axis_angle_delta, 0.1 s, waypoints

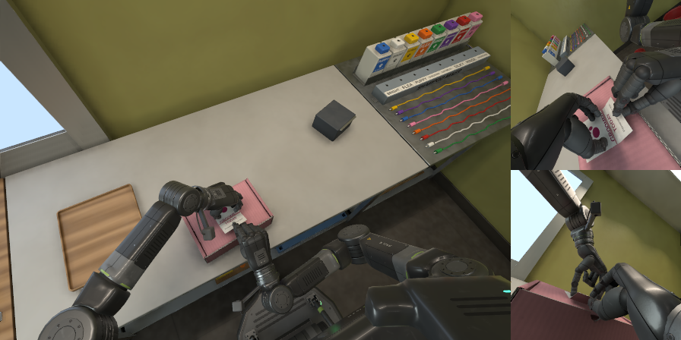R 404 84 101, 91 8 -41, 42 -15 90, 0, tips 15 38 123, 17 52 125, 7 45 63, -10 43 56, -22 41 51. L 462 89 94, 0 1 -100, -10 100 1, 39, tips 15 -20 124, 24 -74 125, 6 -73 125, -10 -40 66, -22 -39 60. Base. Camera 180 170 859, 42 -26 -87, -46 -89 4

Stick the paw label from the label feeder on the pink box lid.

right position: 0.1 0.0 0.0; rotation: 0.01 -1.00 -0.01 0.9; gripper: 1.2; thumb: 0.1 -1.3 0.1; index: -0.1 1.0 0.0; middle: 0.0 -0.1 0.9; ring: 0.0 -0.3 0.8; little: 0.0 -0.2 0.6
left position: 0.0 0.1 -0.4; rotation: 0.97 -0.24 0.10 0.7; gripper: 4.1; thumb: 0.0 0.0 0.0; index: 0.0 0.0 0.0; middle: 0.0 -0.3 0.1; ring: 0.0 -0.1 -0.1; little: 0.0 0.0 -0.1
base: 0.0 0.0 0.0
